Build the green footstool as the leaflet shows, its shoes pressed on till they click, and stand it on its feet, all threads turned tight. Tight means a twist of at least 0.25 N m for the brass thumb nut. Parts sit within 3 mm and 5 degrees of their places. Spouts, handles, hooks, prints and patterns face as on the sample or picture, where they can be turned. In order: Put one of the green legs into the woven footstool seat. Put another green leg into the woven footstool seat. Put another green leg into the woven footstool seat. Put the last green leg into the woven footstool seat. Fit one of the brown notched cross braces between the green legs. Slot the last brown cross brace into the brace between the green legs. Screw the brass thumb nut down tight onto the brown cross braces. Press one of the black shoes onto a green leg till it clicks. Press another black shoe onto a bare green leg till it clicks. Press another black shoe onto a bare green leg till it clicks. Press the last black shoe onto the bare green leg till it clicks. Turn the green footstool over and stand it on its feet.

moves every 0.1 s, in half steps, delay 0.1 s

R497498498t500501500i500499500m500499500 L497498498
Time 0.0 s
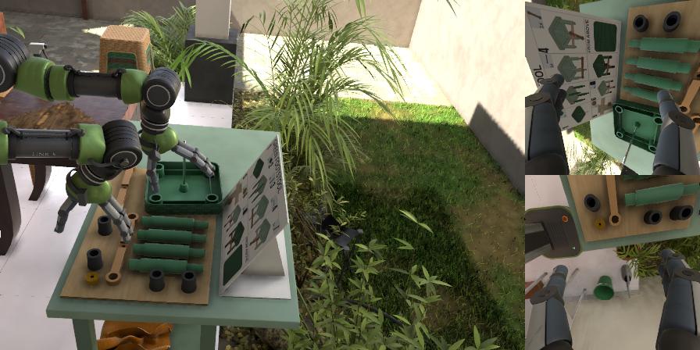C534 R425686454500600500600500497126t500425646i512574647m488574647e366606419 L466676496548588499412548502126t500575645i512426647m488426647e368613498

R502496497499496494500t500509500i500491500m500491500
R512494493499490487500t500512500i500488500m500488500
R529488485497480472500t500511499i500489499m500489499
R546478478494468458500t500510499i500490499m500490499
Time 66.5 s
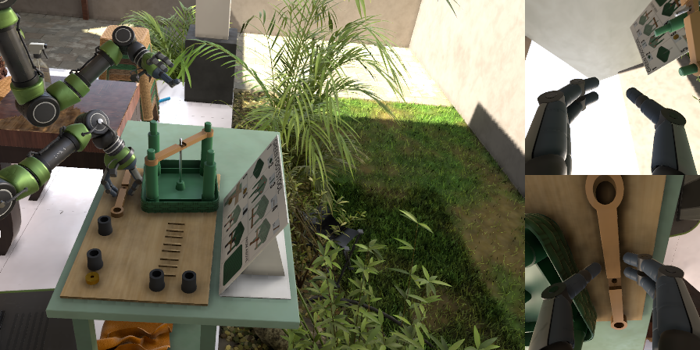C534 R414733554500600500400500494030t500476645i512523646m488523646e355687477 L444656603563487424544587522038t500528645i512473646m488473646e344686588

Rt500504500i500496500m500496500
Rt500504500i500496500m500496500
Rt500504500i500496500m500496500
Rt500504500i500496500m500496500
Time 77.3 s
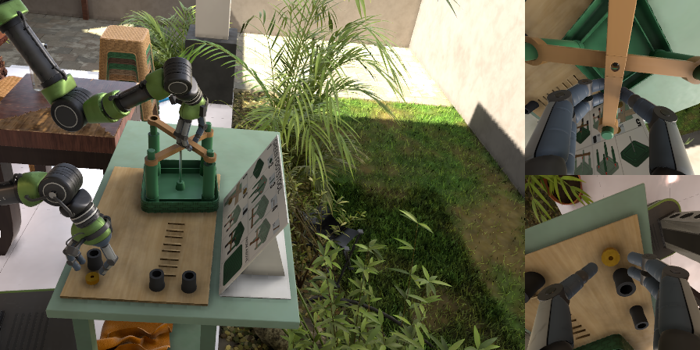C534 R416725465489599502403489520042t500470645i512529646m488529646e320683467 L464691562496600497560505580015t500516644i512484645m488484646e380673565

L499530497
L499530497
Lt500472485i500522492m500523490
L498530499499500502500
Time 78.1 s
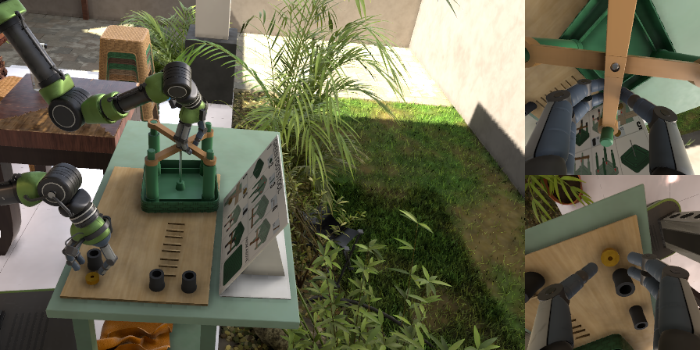C534 R416725465490599502403489520042t500470645i512529646m488529646e320683467 L464694562496600496560505580015t500515643i512484644m488483646e379674566

L497518498t500479490i500517494m500518493
L498512496t500493497i500506498m500506498
L498504496t500501500i500500501m500499500
L498500496t500502500i500498500m500498500
L497496498t500503500i500497500m500497500
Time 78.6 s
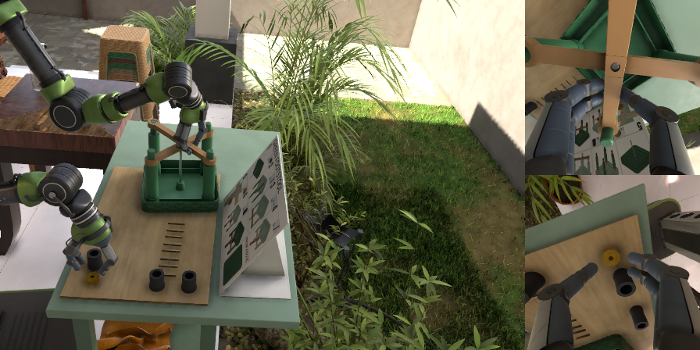C534 R416725465489599502403489520042t500470645i512529646m488529646e320683467 L464694562495600496559506580018t500517643i512482645m488482646e380674566

L497486498t500503500i500497500m500496500
L494474498t500508501i500493501m500493500
L487464506503500499500t500507502i500495502m500494501
L474460514504502501500i500496502
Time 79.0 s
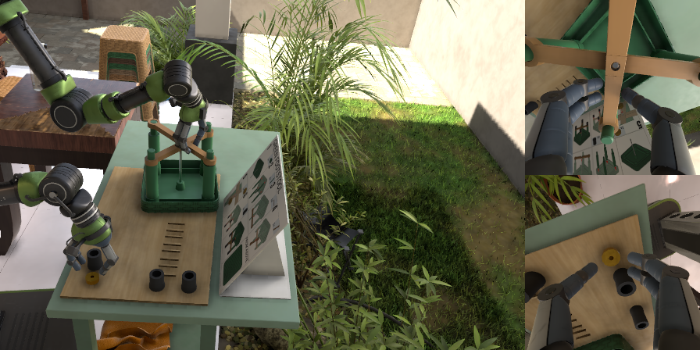C534 R417725465489599502403489520042t500470645i512529646m488529646e320683467 L464692562495600496560506580029t500523644i512477645m488476646e380674566

L458464527508502503500t500503501i500498501
L444472537509502504500
L433478544511500505500
L430484545512500503500
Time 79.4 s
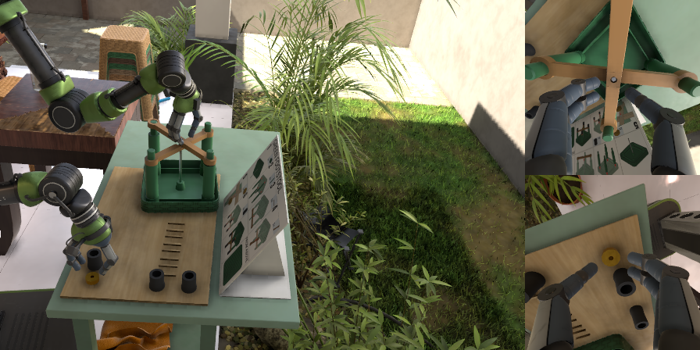C534 R416725465489599502403489520042t500470645i512529646m488529646e320683467 L459687566495600499560504580035t500527645i512474646m488474647e378675566

L440488537509500504500
L455492528508502503500
L473494516
hold
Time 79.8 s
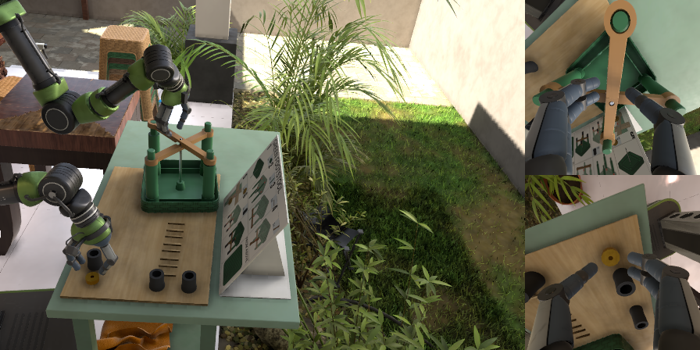C534 R416725465489599502403489520042t500470645i512529646m488529646e320683467 L449685573493600505560500580036t500527645i512474646m488474647e372678568

L494498501502500501500
L497500498
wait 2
L498504499
L498508499499500502500
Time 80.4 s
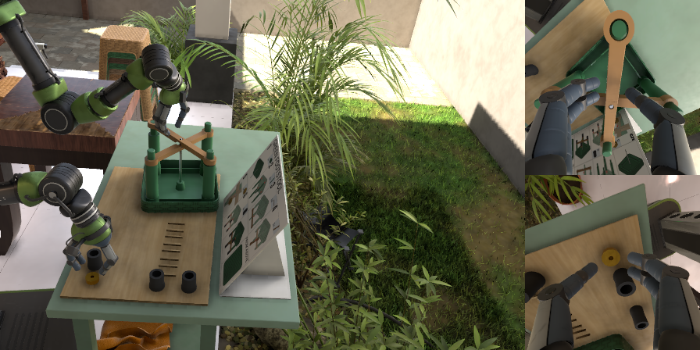C534 R416725465489599502403489520042t500470645i512529646m488529646e320683467 L448685574492600506561500580036t500527645i512474646m488474647e371679569

L497516501498498503500
L496522499497498505500
L496526499497498505500
L496526499495498504500t500496500i500504500m500504500
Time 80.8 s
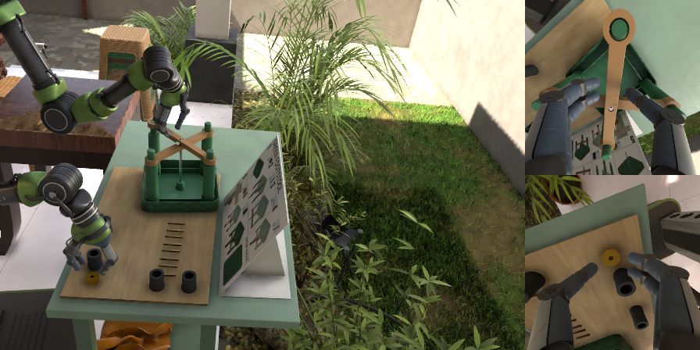C534 R416725465489599502403489520042t500470645i512529646m488529646e320683467 L448687574491599505560502580036t500527645i512474646m488474647e371679569

L497518501t500495500i500505500m500505500
L498512499m500505500
Lt500495500i500505500m500505500
Lt500495500i500505500m500505500
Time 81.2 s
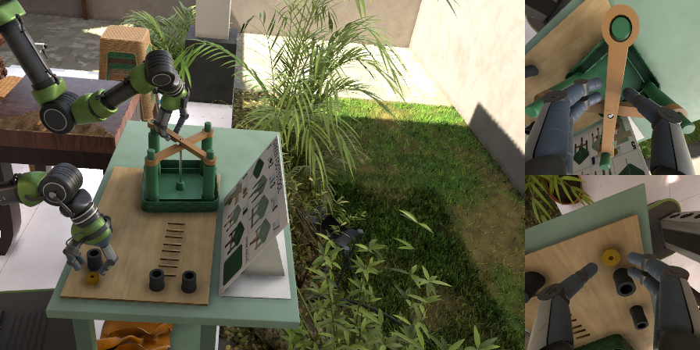C534 R416725465489599502403489520042t500470645i512529646m488529646e320683467 L448690574489599503559504580027t500523645i512478646m488478647e370679570

Lt500495500i500505500m500505500
Lt500495500i500505500m500505500
Lt500501500i500505500m500502500
Lt500489496i500508497m500508497
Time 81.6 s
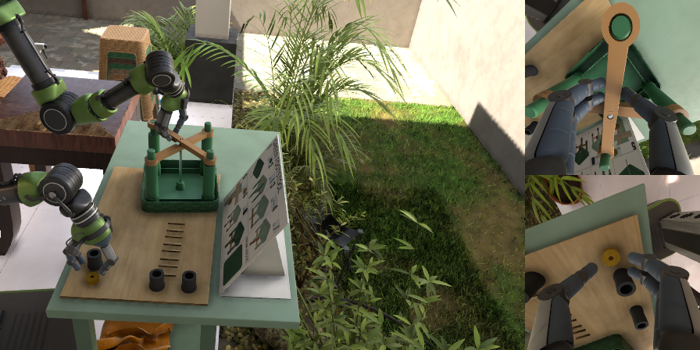C534 R416725465489599502403489520042t500470645i512529646m488529646e320683467 L448691574489599502559504580019t500519646i512483647m488483647e370679570

Lt500477489i500516493m500517493
Lt500469483i500522489m500523489
Lm500523489
L497500498i500524489m500524489
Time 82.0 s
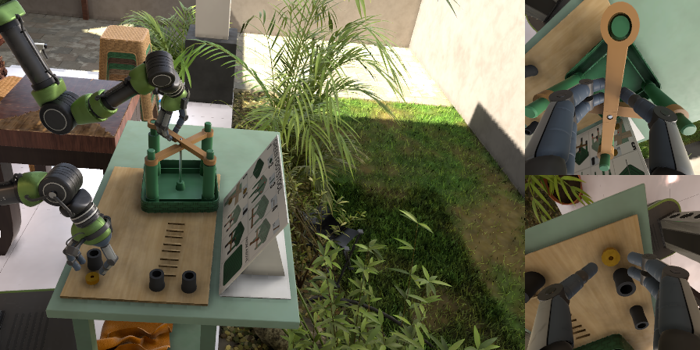C534 R416725465489599502403489520042t500470645i512529646m488529646e320683467 L448691574489599502559505580015t500516644i512484646m488484646e370679570

L497502498499500497500t500472485
L497506498499500494500
L497510498498500492500
L497514498498500489500
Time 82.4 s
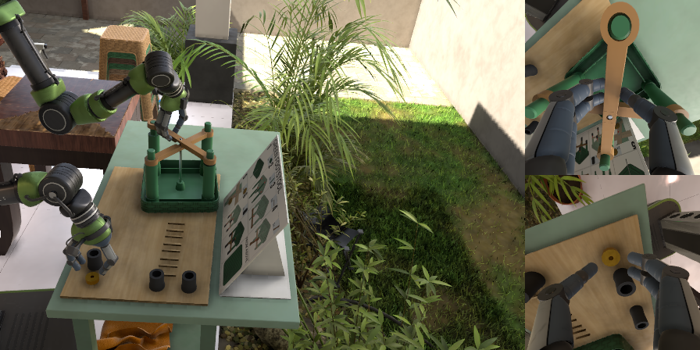C534 R416725465489599502403489520042t500470645i512529646m488529646e320683467 L448691574491600502559504580015t500516644i512484646m488484646e369680570

L497516498499500487500
L497516498498500489500
L497518498498502489500
L497518498
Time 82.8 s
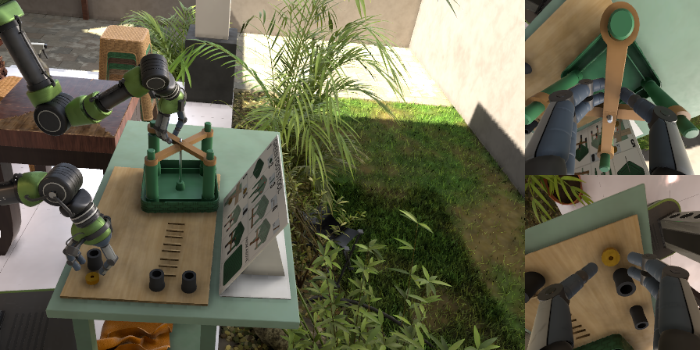C534 R416725465489599502403489520042t500470645i512529646m488529646e320683467 L447694574496600501560501580015t500516644i512484646m488484646e366681571

L498518499
L499514497499500497500
L499512497
hold
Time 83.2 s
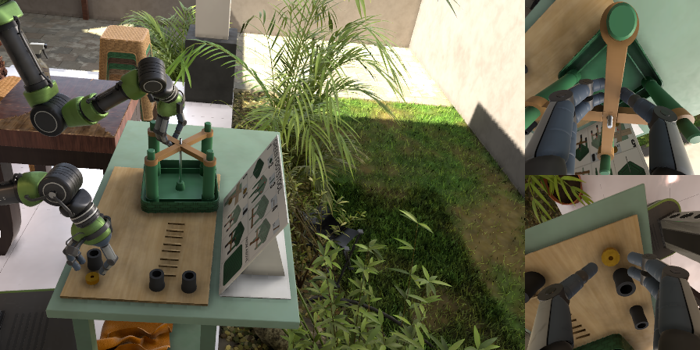C534 R416725465489599502403489520042t500470645i512529646m488529646e320683467 L447696574499600500560501580015t500516644i512484646m488484646e363682571

hold
hold
L499506497t500485494i500513495m500513495
L499502497t500500501i500501500m500501500
L499500497t500501500i500499500m500499500
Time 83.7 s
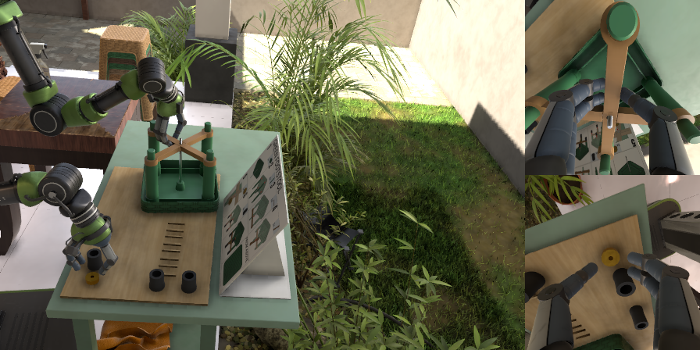C534 R416725465489599502403489520042t500470645i512529646m488529646e320683467 L447696574500600500560501580015t500516644i512484646m488484646e363682571

L498496499t500502500i500497500m500497500
L498492499t500503499i500497500m500497500
L497484498t500508500i500492500m500492500
L498470496t500508500
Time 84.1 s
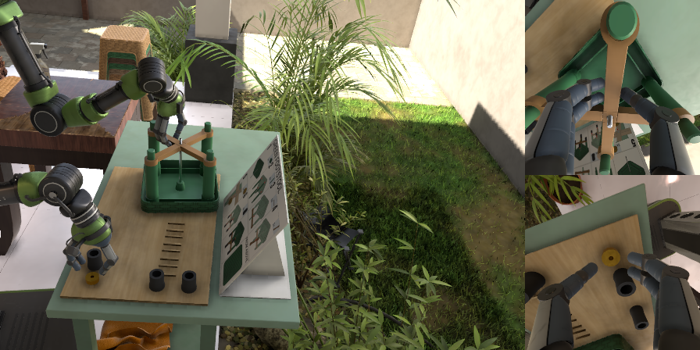C534 R417725465489599502403489520042t500470645i512529646m488529646e320683467 L448696574499600500560501580021t500520645i512481646m488481646e363682571

L498460496t500505501
L498458496
L498464499
L498474499
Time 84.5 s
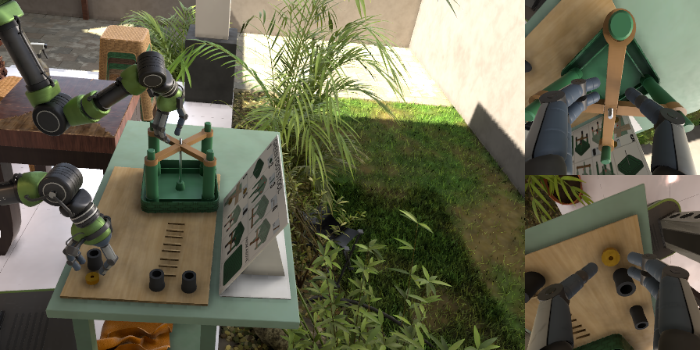C534 R416725465489599502403489520042t500470645i512529646m488529646e320683467 L447691574499600500560500580035t500527645i512474646m488474646e365682571

L498486499
hold
hold
hold
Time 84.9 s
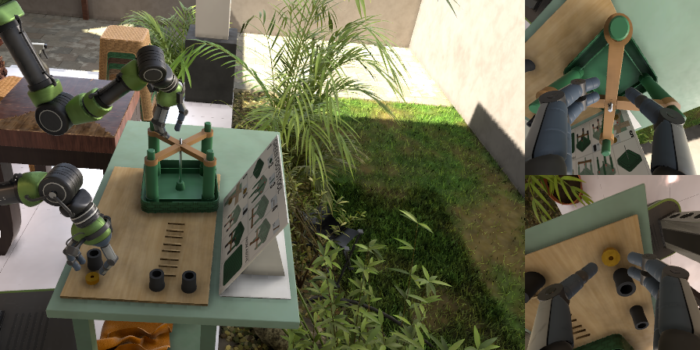C534 R416725465489599502403489520042t500470645i512529646m488529646e320683467 L448688574500600500560500580036t500527645i512474646m488474646e367681571

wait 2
R499502497e501492498 Le497492501
Re500484500 L498500496e493486503
Re498474499 Le489480502
Re498470499 L498502496e486476503
R497502498e498464499 Le483472503
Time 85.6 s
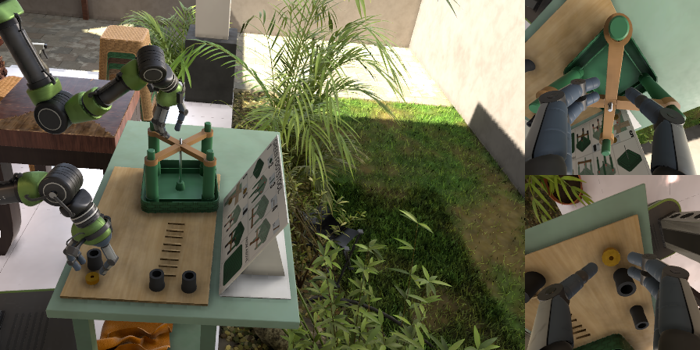C534 R417725465489599502403489520042t500470645i512529646m488529646e319681467 L448688574499600500560500580036t500527645i512474646m488474646e366679571

Re498460499 Le483466503
Re498454499 Le481462504
R498502499e498450499 Le478458505
Re501446498 Le478454505
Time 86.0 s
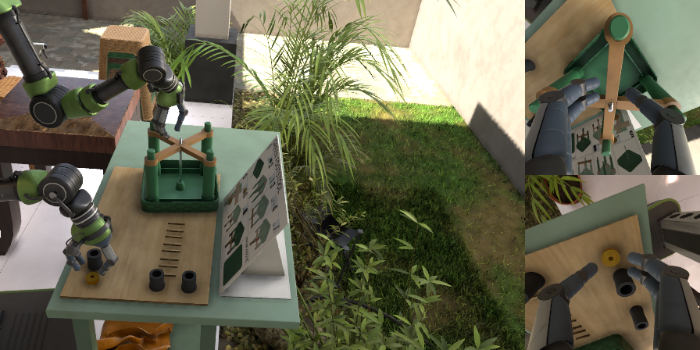C534 R416725465489599502403489520042t500470645i512529646m488529646e319675467 L448688574499600500560501580036t500527645i512474646m488474646e363675571

Re503444499 L498500499e478450505
Re503442499 Le478448505
Re506442499 Le481446504
Re506442499 Le481446504
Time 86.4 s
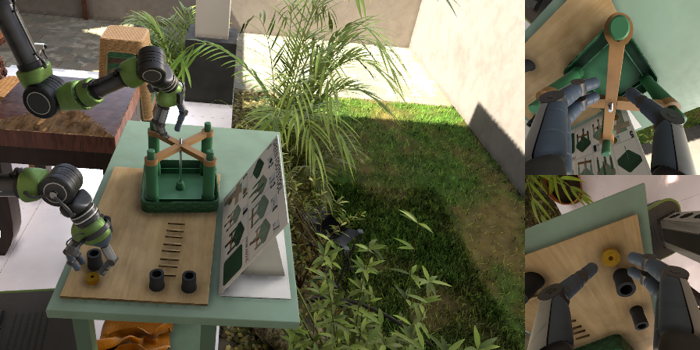C534 R416725465489599502403489520042t500470645i512529646m488529646e318666467 L448688574499600500560501580036t500527645i512474646m488474646e359667572

Re507444500 Le483446503
Re510444499 Le483446503
Re510444499 Le486446503
Re512446500 Le486444503
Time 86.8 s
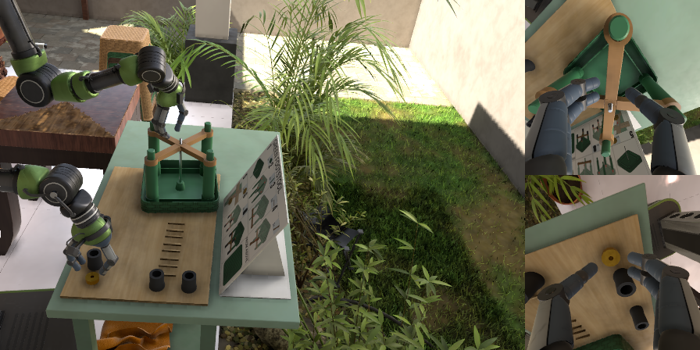C534 R416725465489599502403489520042t500470645i512529646m488529646e319657467 L448688574499600500560501580036t500527645i512474646m488474646e356659572

Re513446499 Le489444502
Re514446500 Le489444502
Re514448500 Le492444502
R499498497e514454500 Le494450501
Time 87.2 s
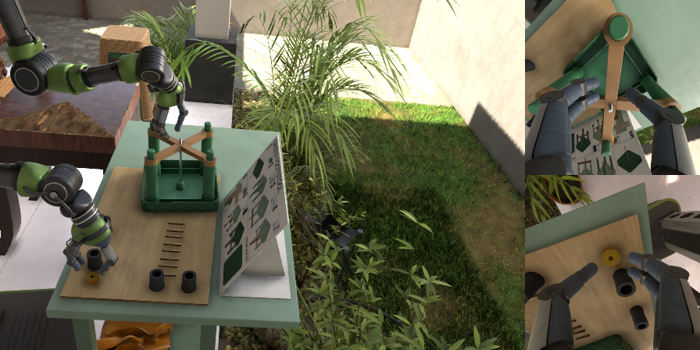C534 R416725465489599502403489520042t500470645i512529646m488529646e320649467 L448688574499600500560501580036t500527645i512474646m488474646e354651573

Re514460500 L498498496e497456501
Re513468499 Le497464501
Re510472499 Le500470500
L497496498
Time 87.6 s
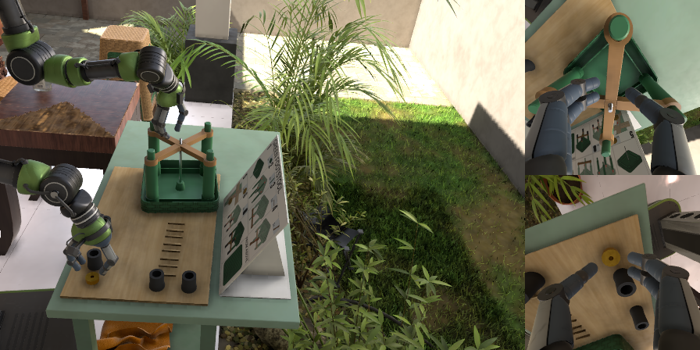C534 R417725465489599502403489520042t500470645i512529646m488529646e322642467 L448688574499600500560501580036t500527645i512474646m488474646e352644573

Re507484500 Le502482501
hold
hold
hold
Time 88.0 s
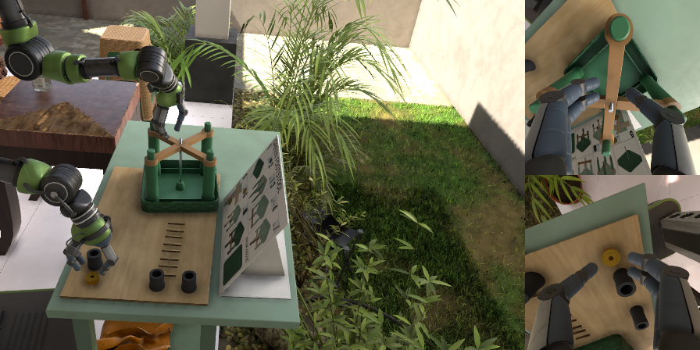C534 R416725465489599502403489520042t500470645i512529646m488529646e323639467 L447688574499600500560500580036t500527645i512474646m488474646e352641573

hold
R499506497
R498514499
R498528499501498498500
R498538499
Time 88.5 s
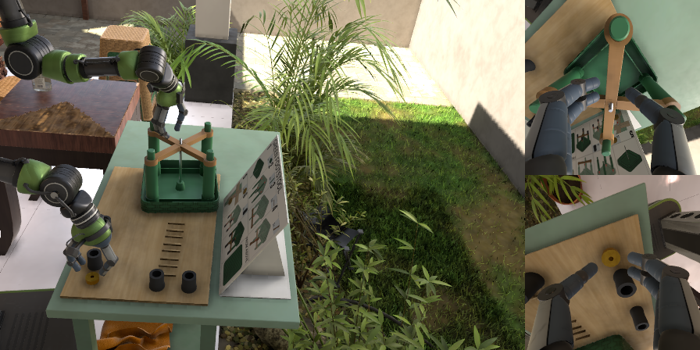C534 R416726465489599502403489520042t500470645i512529646m488529646e323639467 L447688574499600500560500580036t500527645i512474646m488474646e352640573

R498542499
R498538499t500504500i500496500m500496500
R498528499i500495500
R498518499t500504500m500496500
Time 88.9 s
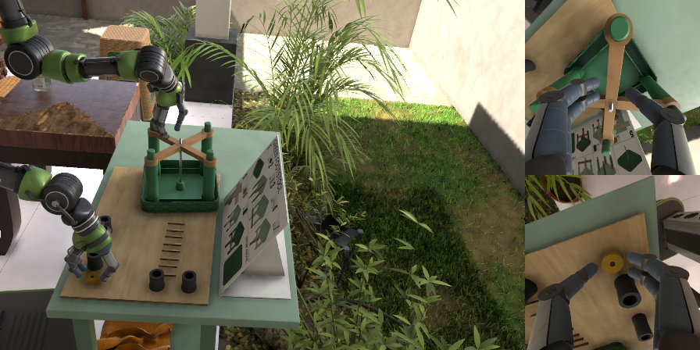C534 R417731466490599502402490520042t500470645i512529646m488529646e325639467 L447688574499600500560500580036t500527645i512474646m488474646e352640573

Rt500504500i500495500m500496500
Rt500504500i500495500m500496500
Rt500504500i500495500m500496500
Rt500504500i500495500m500496500
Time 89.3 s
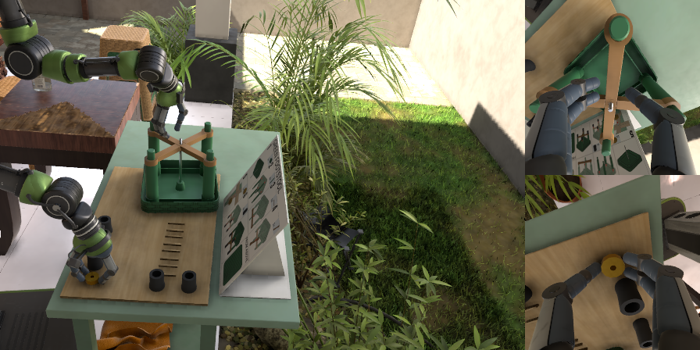C534 R416734466490599502402490519029t500476645i512522646m488523646e326640467 L447688574499600500560500580036t500527645i512474646m488474646e352640573

Rt500499500i500501500m500496500
Rt500501500i500499500m500501500
Rt500512496i500490497m500492498 L499500497
Rt500522491i500483494m500485495
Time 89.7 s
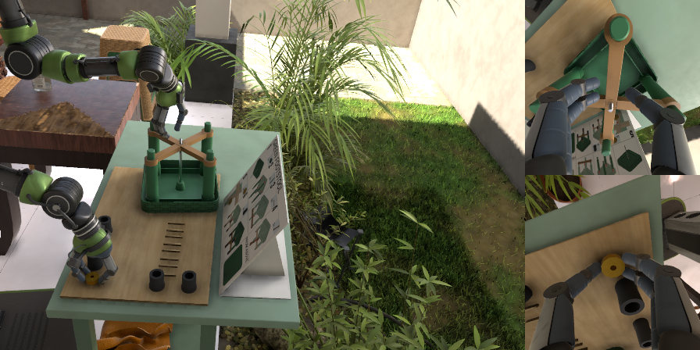C534 R417734466490599502402490519028t500476646i512522647m488521647e326640467 L447688574499600500560500580036t500527645i512474646m488474646e352640573

R499498497t500522490i500482493m500483493 L497500498503500499500t500505500i500495500m500496500
R499488497t500521491i500482493m500483494 L484498495508506496500t500509500i500491500m500491500
R501474498t500520492i500481493 L467500492515512491500
R510448507497496501500 L441502488529524485500
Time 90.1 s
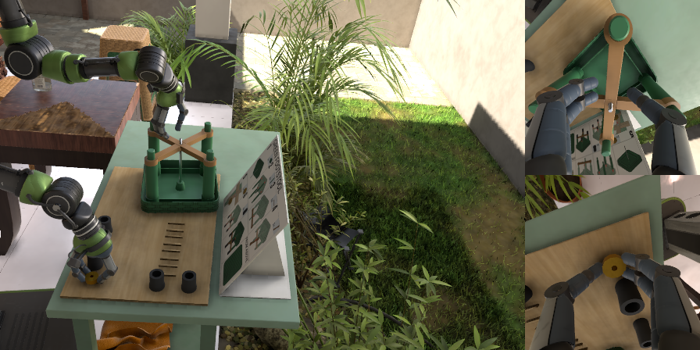C534 R417734466490599502402490519023t500480644i512520647m488520646e326640467 L447688574500600500560500580040t500529645i512472646m488472646e351641573

R521426519494488501500 L419506485544536481500
R543408543493480503500t500521491i500480492m500482493 L408510480555546481500
R559402570493472503500t500524489i500478491m500480492 L407516477563554484500
R571410600498468503500t500527487i500476490m500477490 L416522475565558488500
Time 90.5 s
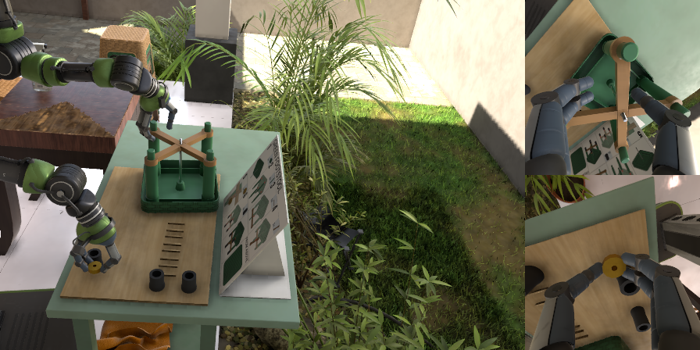C534 R419726467490599500402490517023t500480644i512520647m488520646e326639466 L439689573508598515569483570053t500535645i512466646m488466646e336643575

R575422622502466504500t500528486i500475489m500476490 L428528472568560492500
R574436638507466504500 L440532468565562495500
R571442647507466504500 L450534460566564498500
R566446651508468503500 L456536454566564498500
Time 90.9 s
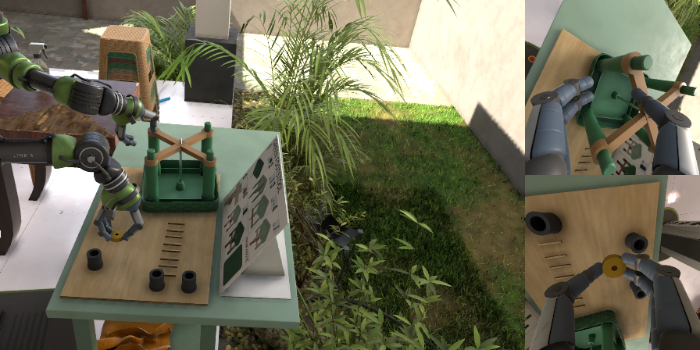C534 R429712482488599497401488501022t500481644i512520646m488519646e337642464 L427692570523587544584459536053t500536645i512465646m488465646e322642581

R562444653508468503500 L462536449565564500500
R562442653506470502500 L469534441563566499500
R560438652506472499500 L477532437562566497500
R561434651504472498500 L486532431563566496500
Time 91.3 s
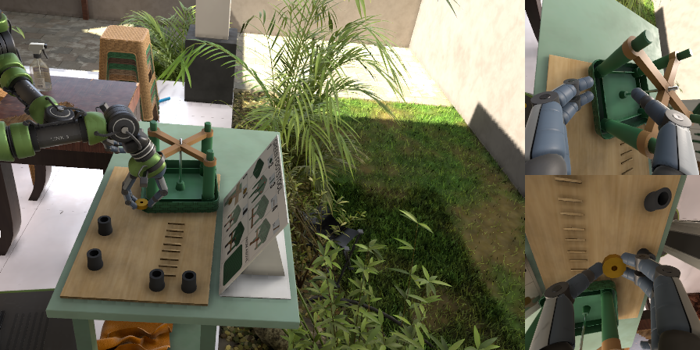C534 R440704505487599498402487483022t500481644i512520646m488519646e353643468 L421697564542568560588454491053t500536645i512465646m488465646e320641587

R558432648502474497500 L492532428564564497500
R554430651501474496500 L503532423565562495500
R548432652499474494500 L513534422567560496500
R539436655499474494500 L528536425568556499500
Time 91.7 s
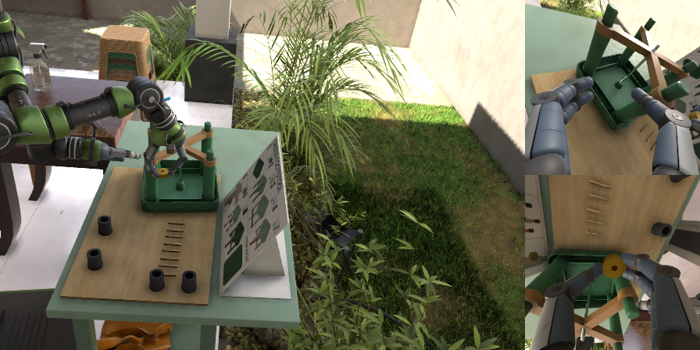C534 R450695529488599497406488468022t500481644i512520646m488519646e368640479 L419701554565546561576463447053t500536645i512465646m488465646e322642588

R529444656501474496500 L538540432567550501500
R514460646501476498500 L541534445557538501500
R503478626503478499500 L537528462542526501500
R495494590502484501500 L524518478525516502500
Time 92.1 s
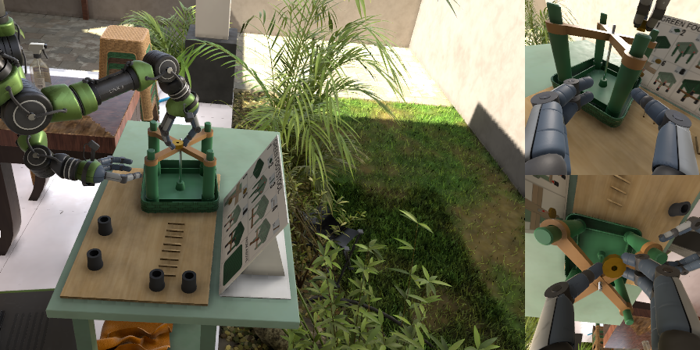C534 R457685556492599494412490454022t500481644i512520646m488519646e380634493 L425707542583522551554490416053t500536645i512465646m488465646e327643581

R493502555
R494504527
hold
R497500501503500499500t500527487i500474489 L498498496
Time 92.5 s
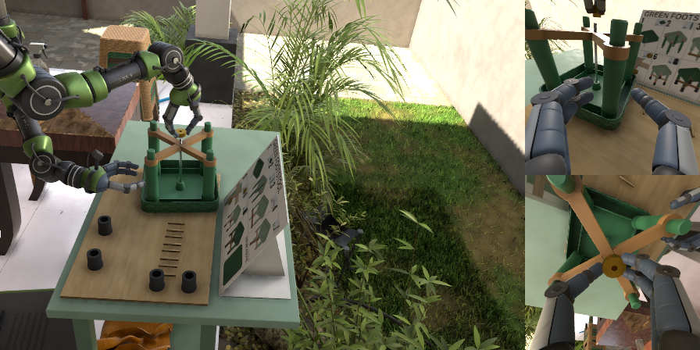C534 R456684568491599494415489448022t500481644i512520646m488519646e384630501 L428709539586517548548500412053t500536645i512465646m488465646e330643578

hold
hold
hold
hold
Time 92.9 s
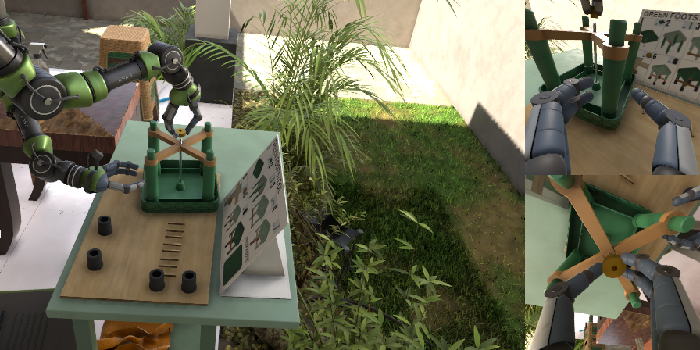C534 R456685568491599495415490448022t500480644i512520646m488519646e384630501 L428709539586517547548500412053t500536645i512465646m488465646e330643578

R499500497
R499502497
R501506498
R501508498499500502500
R501510498
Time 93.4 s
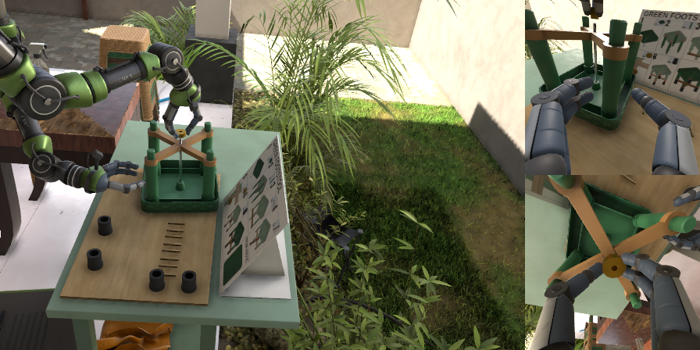C534 R456685568491600495415490448022t500480644i512520646m488519646e384630501 L428709539586517547548500412053t500536645i512465646m488465646e330643578

R499510497
R498512496
R497510498
R497508498
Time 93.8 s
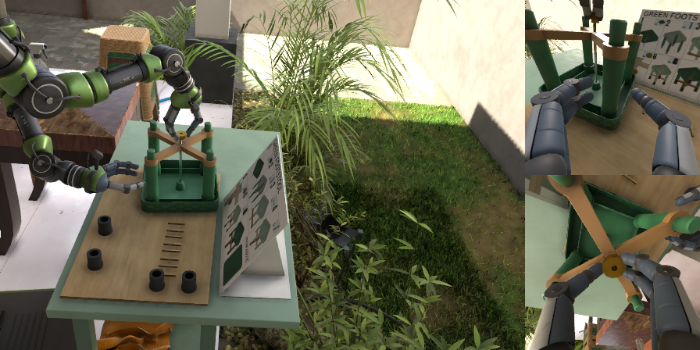C534 R457687568491599494415489448022t500481644i512520646m488519646e385630501 L428709539586517547548500412053t500536645i512465646m488465646e330643578

R497510498
hold
R499504497
hold
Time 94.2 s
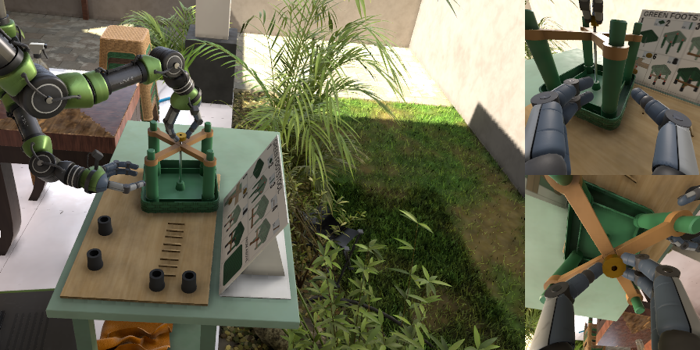C534 R456688569491599494415489448022t500480644i512520646m488519646e385630501 L428709539586517547548500412053t500536645i512465646m488465646e330643578

Rt500527488m500476489
hold
hold
R499502497
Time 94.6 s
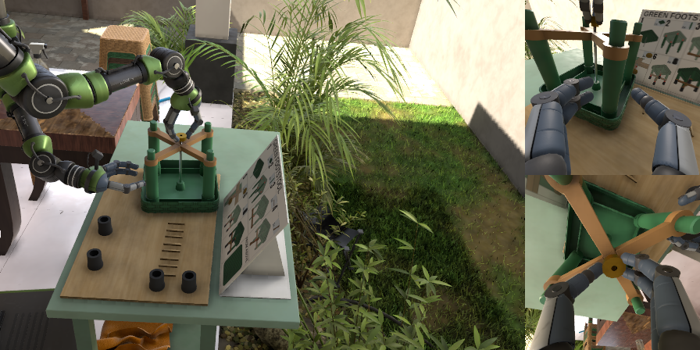C534 R456688568491599494415489448022t500480644i512520646m488519646e385630501 L428709539586517547548500412053t500536645i512465646m488465646e330643578

R499504497
R499508497
R498508496500502500500
R499506497500514500500
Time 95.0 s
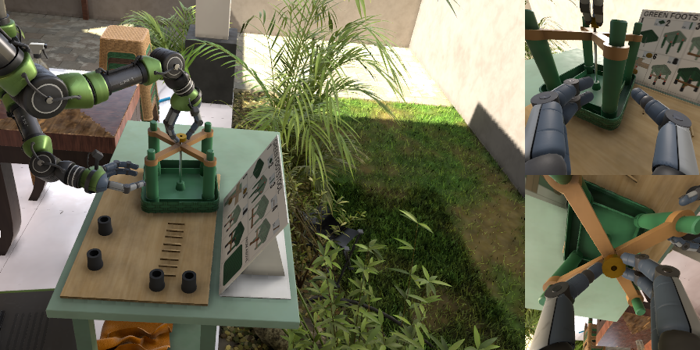C534 R456689569491599494415489448022t500480644i512520646m488519646e385630501 L428709539586517547548500412053t500536645i512465646m488465646e330643578

R498504496500534500500
R499502494500572500500
R497500493500608500500
R497498493500632500500
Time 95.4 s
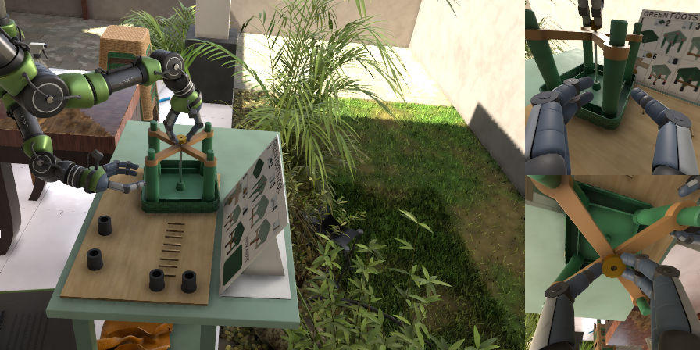C534 R457690568490599496409489461022t500480644i512519646m488519646e385629502 L428709539586517547548500412053t500536645i512465646m488465646e330643578

R497498493501644498500
R497498493501650498500
R496498495499652497500
R496498495498652499500
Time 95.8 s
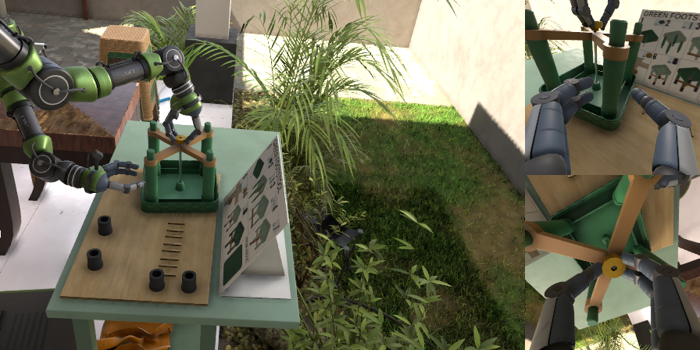C534 R456690568488599503403488521022t500480644i512519646m488519646e387626507 L428709539586517547548500412053t500536645i512465646m488465646e330643578

R495498497498652499500
R495498497500652500500
R495498497500652500500
R495498497500652500500
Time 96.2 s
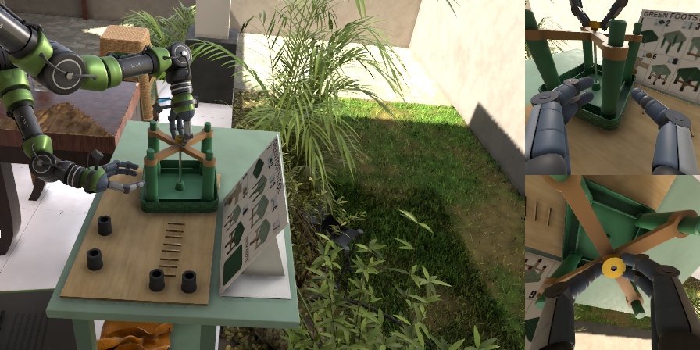C534 R456690568496599511457489590022t500480644i512519646m488519646e393619514 L428709539586517547548500412053t500536645i512465646m488465646e330643578

R494498498502650501500
R494498498502650501500
R494498498502652501500
R494498498501652503500
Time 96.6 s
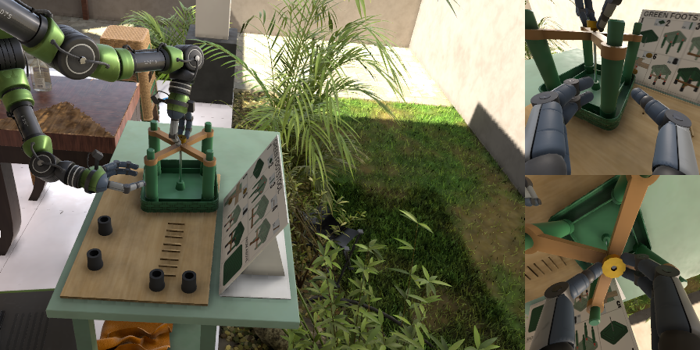C534 R456690568505599511534488593022t500480644i512519646m488519646e399611518 L428709539586517547548500412053t500536645i512465646m488465646e330643578

R496498499502652504500
R496498499503652502500
R497498501502652501500
R497498501503652499500
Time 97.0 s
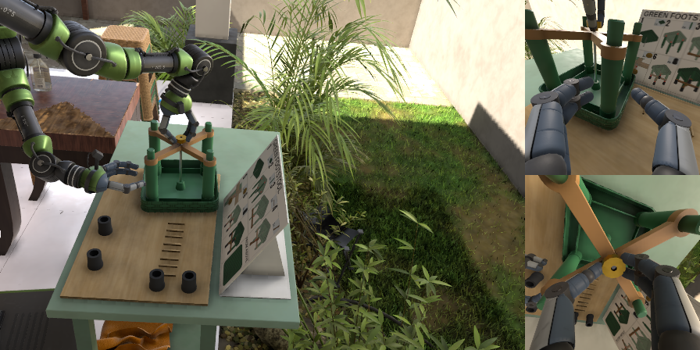C534 R455690568511599504591488541022t500480644i512519646m488519646e403610516 L428709539586517547548500412053t500536645i512465646m488465646e330643578

R497498501504652501500
R497498501504654501500
R500498500504654501500
R499498502504654501500
